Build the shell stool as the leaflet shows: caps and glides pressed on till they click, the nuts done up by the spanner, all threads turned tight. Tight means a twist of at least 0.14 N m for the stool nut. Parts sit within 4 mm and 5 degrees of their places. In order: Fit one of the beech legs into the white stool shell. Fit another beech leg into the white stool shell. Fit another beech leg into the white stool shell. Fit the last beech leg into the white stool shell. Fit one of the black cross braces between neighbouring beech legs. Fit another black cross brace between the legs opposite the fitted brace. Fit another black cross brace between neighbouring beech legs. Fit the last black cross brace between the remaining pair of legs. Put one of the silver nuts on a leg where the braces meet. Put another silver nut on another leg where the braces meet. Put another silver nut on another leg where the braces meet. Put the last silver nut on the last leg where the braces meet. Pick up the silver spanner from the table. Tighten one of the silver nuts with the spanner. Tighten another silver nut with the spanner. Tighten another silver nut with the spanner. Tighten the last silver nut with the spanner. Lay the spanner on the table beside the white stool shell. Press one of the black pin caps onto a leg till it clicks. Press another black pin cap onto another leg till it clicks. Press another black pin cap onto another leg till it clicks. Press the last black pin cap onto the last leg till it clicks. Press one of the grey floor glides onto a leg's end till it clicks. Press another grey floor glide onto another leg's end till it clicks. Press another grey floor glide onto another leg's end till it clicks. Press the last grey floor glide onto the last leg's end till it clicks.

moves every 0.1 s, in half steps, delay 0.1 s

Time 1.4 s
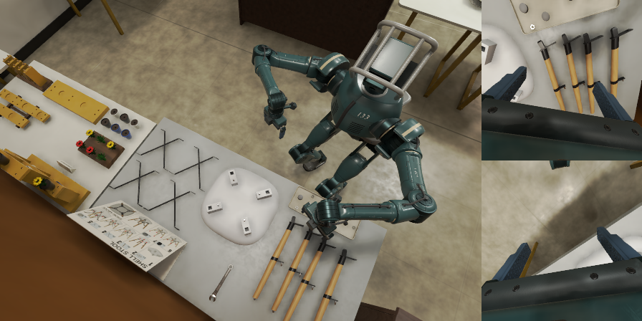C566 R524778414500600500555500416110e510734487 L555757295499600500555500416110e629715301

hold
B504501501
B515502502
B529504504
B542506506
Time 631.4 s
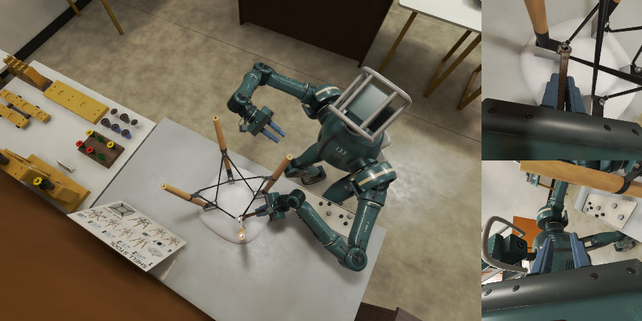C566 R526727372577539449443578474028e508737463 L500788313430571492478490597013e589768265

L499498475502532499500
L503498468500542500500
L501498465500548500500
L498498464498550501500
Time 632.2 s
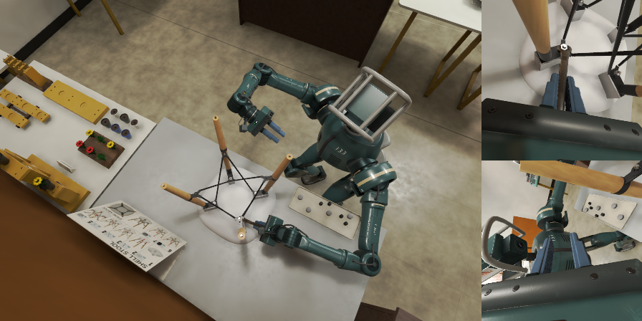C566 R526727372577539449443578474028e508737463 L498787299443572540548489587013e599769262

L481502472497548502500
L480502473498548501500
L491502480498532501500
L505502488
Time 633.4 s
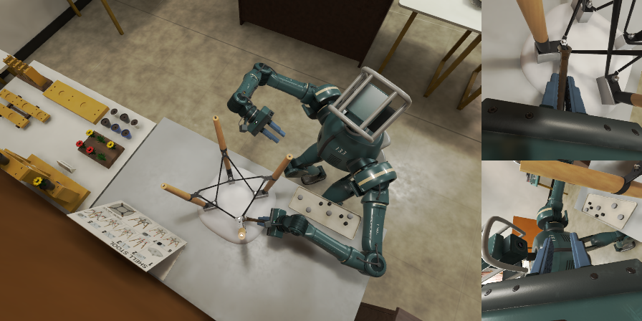C566 R526727372577539449443578474028e508738463 L503788306432571516513490599013e603766261

L499502505
L500500500502502499500
hold
hold
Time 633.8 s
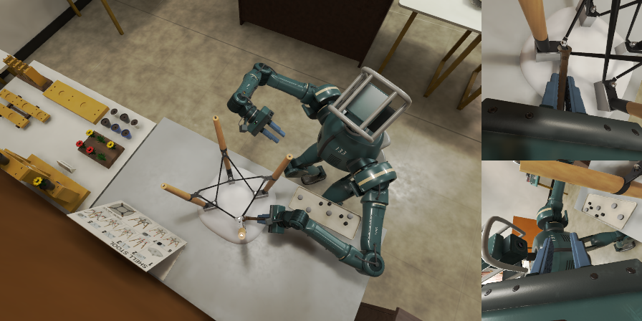C566 R526727372577539450443578474028e508737463 L503788306431571515511489599013e603766261

L502500511500490500500
L501500522499478498500
L499500526499472498500
L495500528501470497500
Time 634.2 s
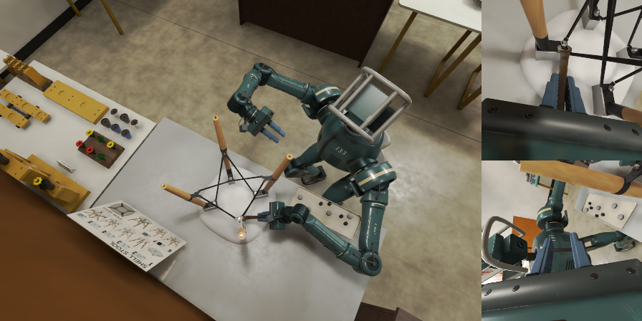C566 R526727372577539449443578474028e508737463 L503787310429571504496490599013e598766262

L493502525502470499500
L492502518502474499500
L492500509502486499500
L493500500502496499500
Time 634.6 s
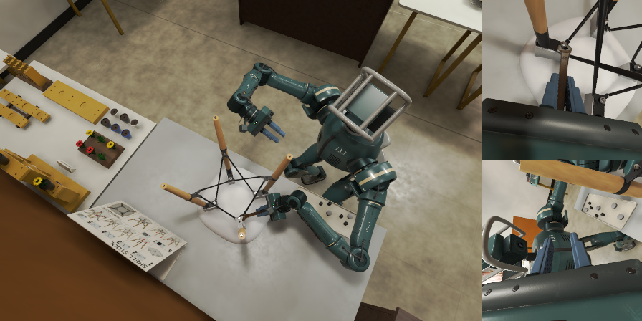C566 R526727372577539449443578474028e508737463 L501788313431571491477490597013e589766265

L495498491500508500500
L497498483500520500500
L501498474500534500500
L502498467500544500500
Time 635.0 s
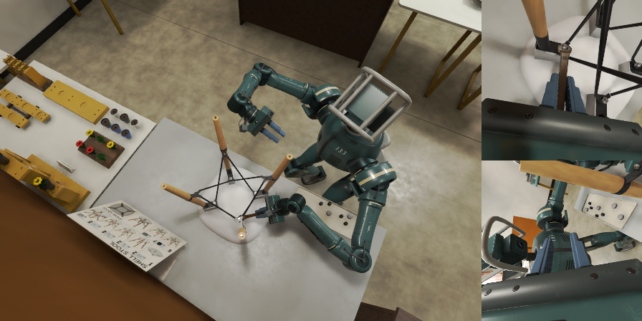C566 R526727372577539449443578474028e508737463 L500788310430572502492489599013e595766263

L501498465500548500500
L496498465498550501500
L493498465497552502500
L489500465498552504500
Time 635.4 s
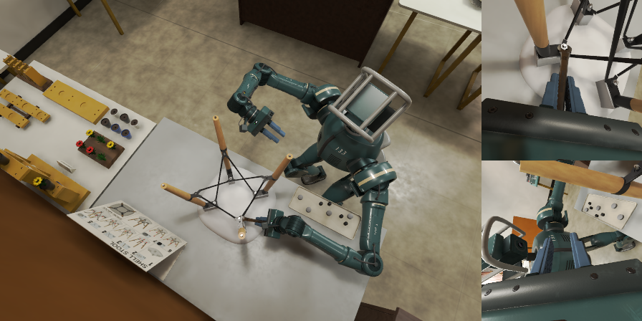C566 R526727372577539449443578474028e508738463 L500787302437572530531489594013e602767261

L486500467497552502500
L481500467497552502500
L479500471497550502500
L480502477498544501500
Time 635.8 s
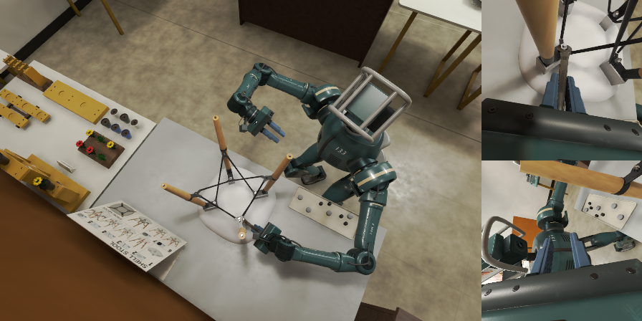C566 R526727372577539449443578474028e508737463 L496787295454572552566489574013e593769264

L493500483498526501500
L508500491498504501500
L525500507498474501500
L532500523498452501500
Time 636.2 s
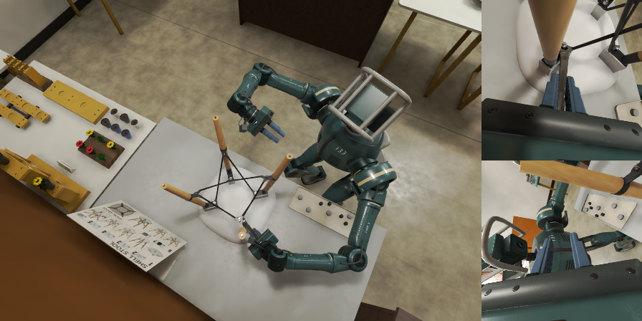C566 R526727372577539449443578474028e508737463 L497787294455572553569490572013e593769264

L532498535500440500500
L524498546500434500500
L516500548500436500500e526482492
L509502543503442501500e494484501
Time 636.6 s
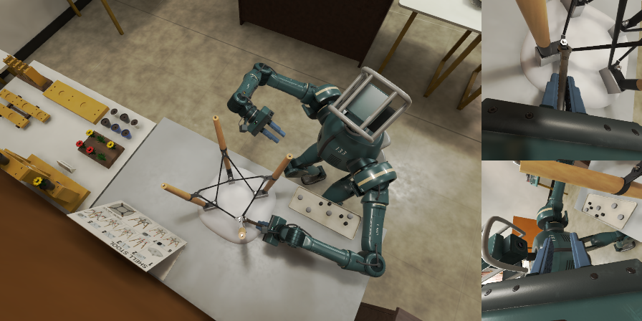C566 R526727372577539449443578474028e508737463 L503787303436572526529491595013e605766260

L501502530503460501500e483492503
Le490498503
hold
hold
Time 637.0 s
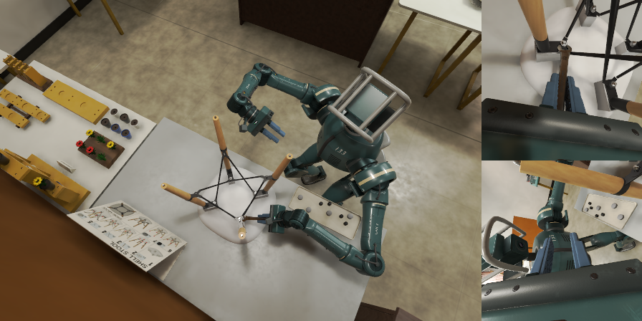C566 R526726372577539450443578474028e508737463 L503787307432571515512490599013e603765261

hold
hold
L503498501495502496500
L504494502491502492500
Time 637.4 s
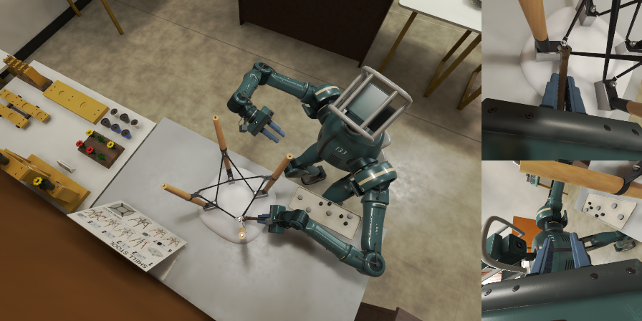C566 R526727372577539449443578474028e508737464 L503787306432572515512491599013e602765261

L502494511494494494500
L499496522498482497500
L496500525499474498500
L496502525502470499500
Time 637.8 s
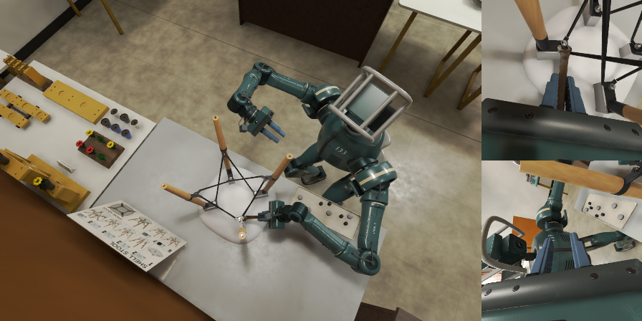C566 R526727372577539450443578474028e508737464 L503787310433574503498494600013e596764263

L494502522502472499500
L492502518502476499500
L493502508502484499500
L495500503500492500500
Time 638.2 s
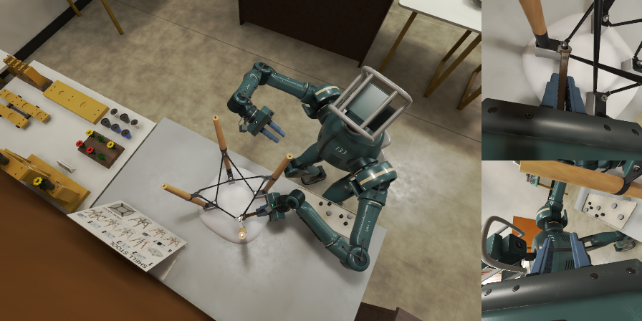C566 R526727372577539449443578474028e508737464 L501787313434574491480493598013e588764266

L495498491500506500500
L498498480500520500500
L502500471500534500500
L502500467500544500500
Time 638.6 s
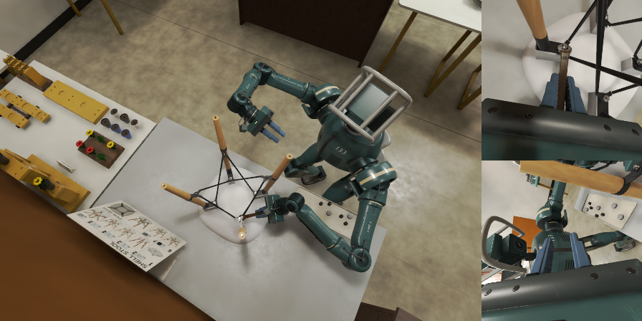C566 R526727372577539449443578474028e508737464 L501787310433574501494493600013e594764263

L499498462499550498500
L495498464497550499500
L491498464497552502500
L488500463498552504500
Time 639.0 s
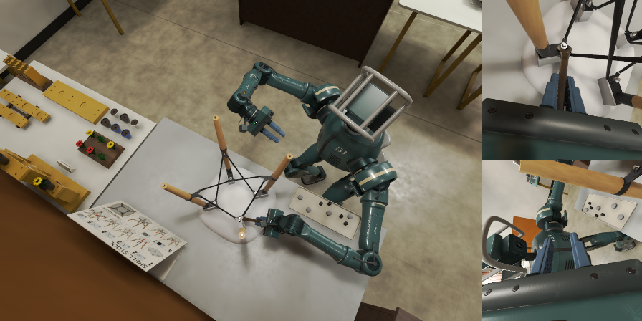C566 R526727372577539449443578474028e508737464 L500787302440575528534492594013e600766261

L483498466497550502500
L480500470494548501500
L479502471497548502500
L481504474499544503500
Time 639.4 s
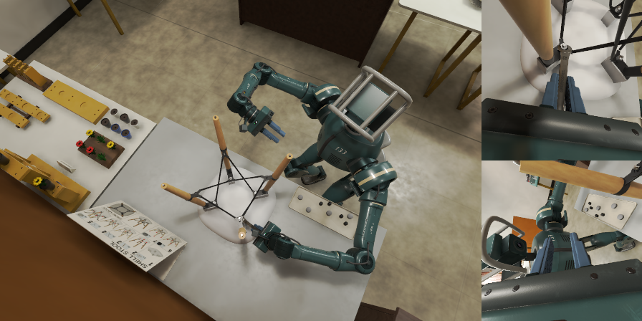C566 R526727372577539449443578474028e508737464 L496787295455575549568493573013e592767264

L495500482497526502500
L511500491497502502500
L525498507498474501500
L530498524500452500500
